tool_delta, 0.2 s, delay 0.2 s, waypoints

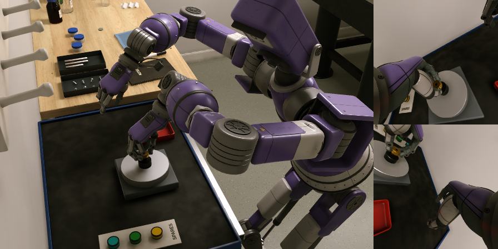R -243 761 1084, -32 94 8, -50 -10 -86, 35, tips 15 12 124, 15 81 125, 6 44 74, -10 40 66. L -125 794 905, 0 100 1, 86 0 51, 18, tips 15 -29 124, 24 -63 125, 6 -62 125, -10 -42 56. Base. Camera 888, 0 61 79, 100 1 0

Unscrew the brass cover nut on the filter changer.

R500500500500500500499t500501500i500500500m500500500r500500500 L501500501500499427499t500501500i500499500m500499500r500500500 B500500500
